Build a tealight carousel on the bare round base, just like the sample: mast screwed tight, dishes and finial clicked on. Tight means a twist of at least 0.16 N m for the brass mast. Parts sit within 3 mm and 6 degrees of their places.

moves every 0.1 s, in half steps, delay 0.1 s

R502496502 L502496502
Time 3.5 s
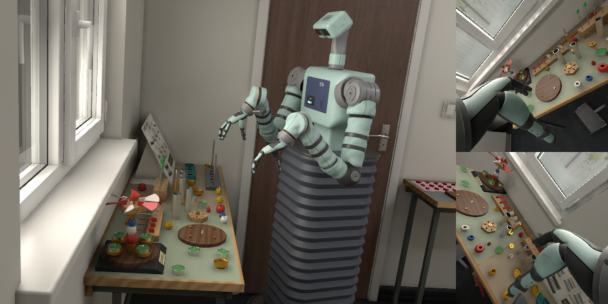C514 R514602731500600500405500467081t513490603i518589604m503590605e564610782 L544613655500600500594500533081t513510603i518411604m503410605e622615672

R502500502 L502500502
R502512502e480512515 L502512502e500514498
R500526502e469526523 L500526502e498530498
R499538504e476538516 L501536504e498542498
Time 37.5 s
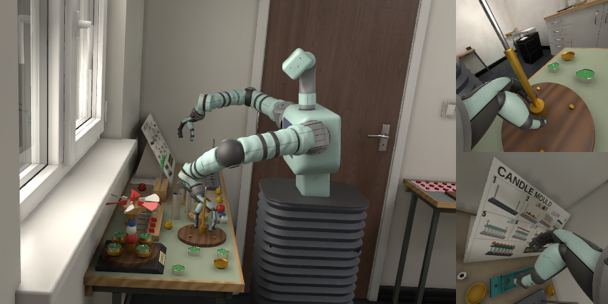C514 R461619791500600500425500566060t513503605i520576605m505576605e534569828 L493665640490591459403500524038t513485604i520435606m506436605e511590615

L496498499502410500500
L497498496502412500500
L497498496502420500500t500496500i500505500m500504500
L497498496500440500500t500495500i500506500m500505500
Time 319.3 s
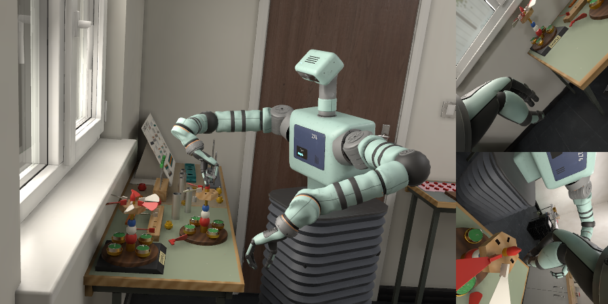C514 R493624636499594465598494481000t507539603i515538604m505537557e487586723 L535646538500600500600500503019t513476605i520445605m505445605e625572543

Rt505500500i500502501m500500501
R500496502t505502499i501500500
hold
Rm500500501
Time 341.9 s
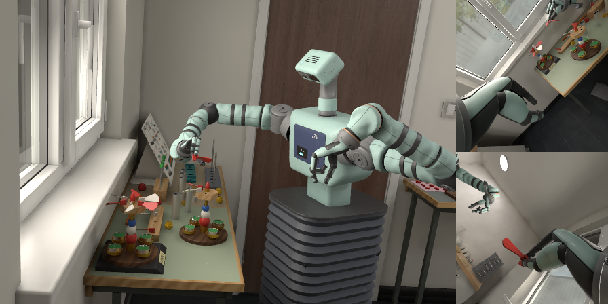C514 R482597623512530405524407474000t513533605i514546606m505538554e488579735 L570589556499600500600501502007t513475605i513446606m505463562e660577555

R507498507504500499500
R515500516510500500500
R522502525518502501500
R529504530526502500500
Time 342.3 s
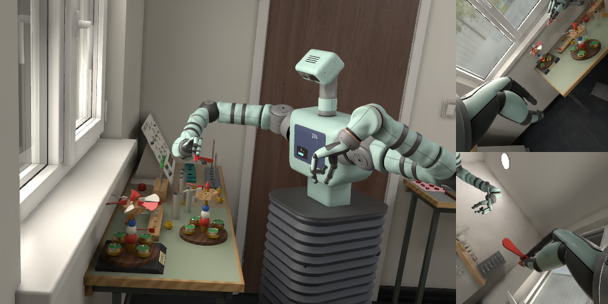C514 R484598625511535407524408468000t513533605i514546606m505538554e488577737 L571589556499600500600501502007t513475605i513446606m505463562e660577555

R532506533533502501500
R529508532537500502500
R527508530537500502500
R525508528537500502500
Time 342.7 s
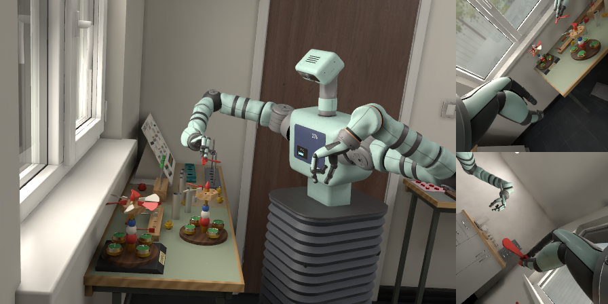C514 R490601632509558419524420446000t513533605i514546606m505538554e490567745 L571589556499600500600501502007t513475605i513446606m505463562e660577555

R524508524539500502500 L500496502
R524510522539500502500
R522514523539498502500
R522516521537498504500
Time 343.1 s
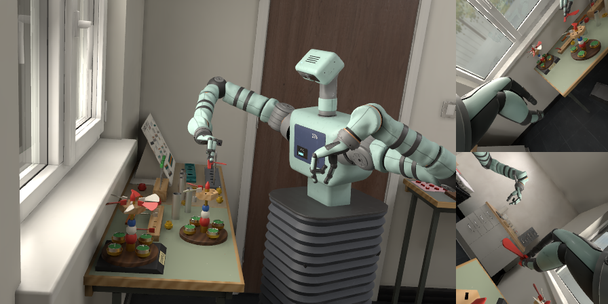C514 R495604638508578439525439425000t513533605i514546606m505538554e494554747 L571589556499600500600501502007t513475605i513446606m505463562e660577555

R519520517537498504500
R517524516539498504500
R516528514539498506500
R514534512539498506500
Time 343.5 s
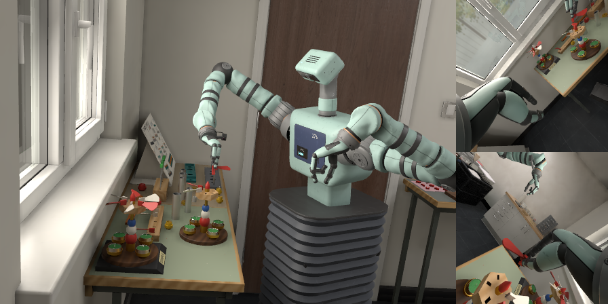C514 R499610643506593464528464411000t513533605i514546606m505538554e498538738 L571589556499600500600501502007t513475605i513446606m505463562e660577555

R511538508537498504500
R509542505533496505500
R507538503527496504500
R502530502519498503500
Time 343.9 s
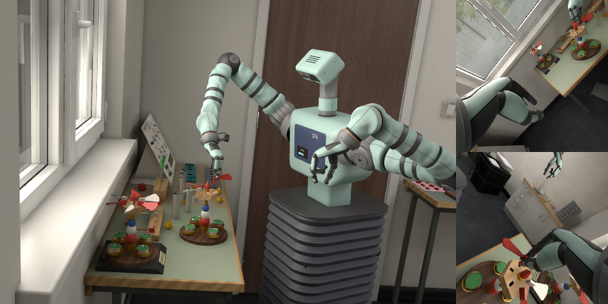C514 R500619645503599487531487406000t513533605i514546606m505538554e503527721 L571589556499600500600501502007t513475605i513446606m505463562e660577555

R503520504511500502500
hold
hold
hold
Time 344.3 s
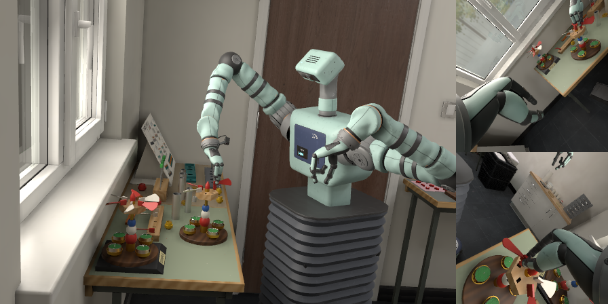C514 R501624645502600497531496405000t513533605i514546606m505538554e505526714 L571589556499600500600501502007t513475605i513446606m505463562e660577555

hold
R498498502
R496500503498504500500
R499504504
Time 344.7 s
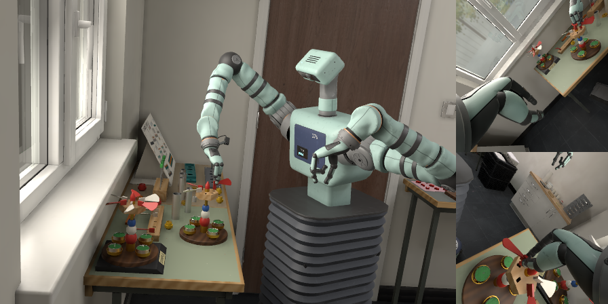C514 R500624645502600497531496405000t513533605i514546606m505538554e505526713 L571589556499600500600501502007t513475605i513446606m505463562e660577555

R501506504498502498500
R500508502
R500508502
R500508502
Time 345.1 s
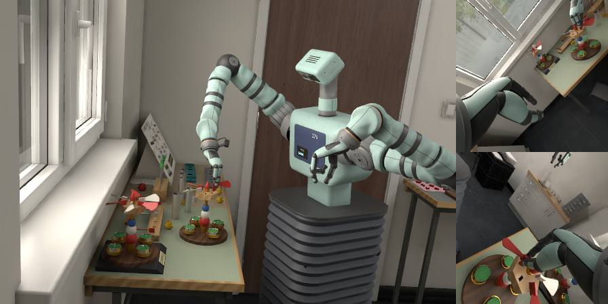C514 R500626645502600495529495405000t513533605i514546606m505538554e503528715 L571589556499600500600501502007t513475605i513446606m505463562e660577555

R503508504
R503508504
R500508502
R500506502
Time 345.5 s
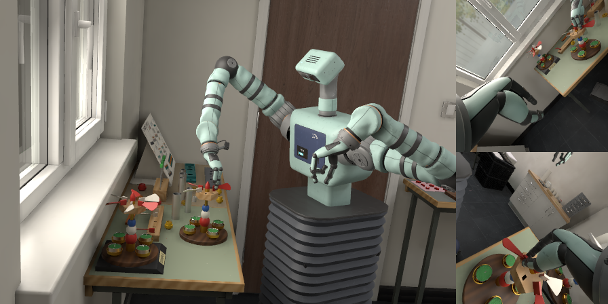C514 R500629645502600495529495405000t513533605i514546606m505538554e502530715 L571589556499600500600501502007t513475605i513446606m505463562e660577555

hold
hold
hold
hold
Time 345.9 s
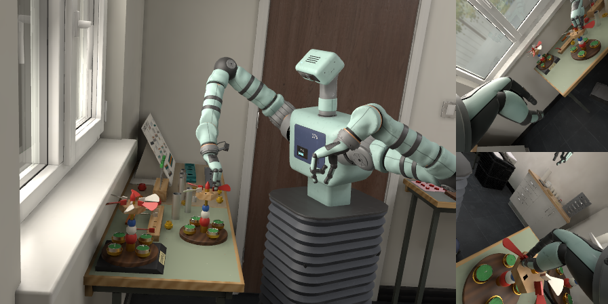C514 R500629645502600495529495405000t513533605i514546606m505538554e501531715 L571589556499600500600501502007t513475605i513446606m505463562e660577555

hold
R501496504
hold
R501496504
hold
R501498504
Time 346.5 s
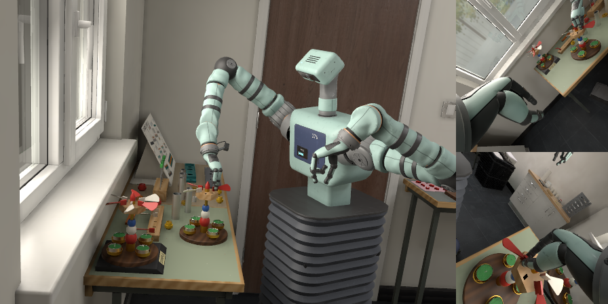C514 R500629645502600495529495405000t513533605i514546606m505538554e501531715 L571589556499600500600501502007t513475605i513446606m505463562e660577555

R500498502500502500500
R502498502500506500500
R502498500500512500500
R502498500500520500500
